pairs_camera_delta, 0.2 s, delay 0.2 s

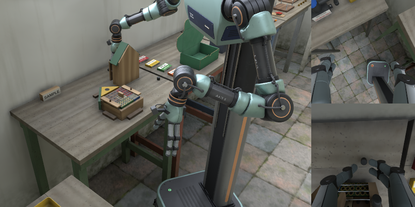R -230 -242 1947, -2 83 56, 62 -43 66, 26, tips 0 -22 146, 12 21 146, -12 21 146. L 28 121 1110, -26 84 47, -33 -54 78, 126, tips 0 75 145, 12 -74 147, -12 -74 147. Base. Camera 1801, 3 -83 -56

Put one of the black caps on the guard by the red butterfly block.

R: position x=-1 y=+25 z=+15 rotation rx=+0.0 ry=-0.1 rz=+0.1 grip=-1 thumb thumb_x=+0 thumb_y=+3 thumb_z=+0 index index_x=+0 index_y=-1 index_z=+0 middle middle_x=+0 middle_y=-2 middle_z=+0 | L: position x=+0 y=+0 z=+0
